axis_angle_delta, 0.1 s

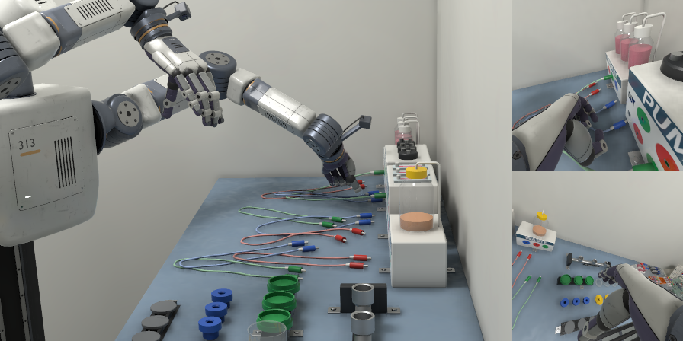R 444 76 345, 0 0 -100, 100 0 0, 96, tips 15 -12 123, 21 106 124, 4 106 125, -13 107 122, -28 104 102. L 362 728 32, 32 28 -91, 67 -74 1, 6, tips 18 -32 106, 18 -62 108, 6 -43 74, -10 -40 66, -22 -39 59. Base. Camera 1456 -972 614, -62 74 -25, 78 63 -5

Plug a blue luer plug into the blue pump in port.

right position: 0.0 0.1 0.0
left position: 0.6 0.4 -0.7; rotation: 0.00 0.00 1.00 1.0; gripper: 0.6; thumb: 0.0 0.0 0.0; index: 0.0 0.1 0.0; middle: 0.0 0.0 0.0; ring: 0.0 0.0 0.0; little: 0.0 0.1 -0.1
base: 0.0 0.0 0.0
